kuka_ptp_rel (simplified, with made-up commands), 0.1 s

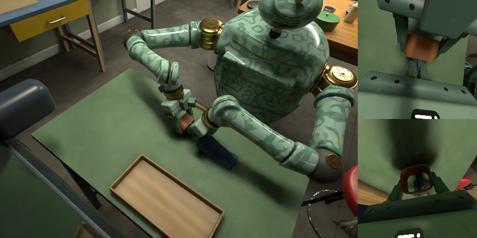R joints 94 53 -75 126 -111 87 139, 446 -118 887, 2 45 -89, -100 5 0, 65. L joints 95 16 -80 107 -120 82 -27, 448 -89 880, -2 -50 -86, -100 5 0, 5. Torso joints 190. Base. Camera 886 125 1505, -55 -34 -76, -59 80 7

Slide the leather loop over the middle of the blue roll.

R: PTP_REL {A1 -2.74, A2 1.05, A3 1.55, A4 0.06, A5 1.86, A6 -3.81, A7 -0.66}
R: GRIP(44.9)
L: PTP_REL {A1 -0.02, A2 0.04, A3 0.01, A4 -0.01, A5 0.03, A6 -0.02, A7 -0.05}
L: GRIP(0.0)
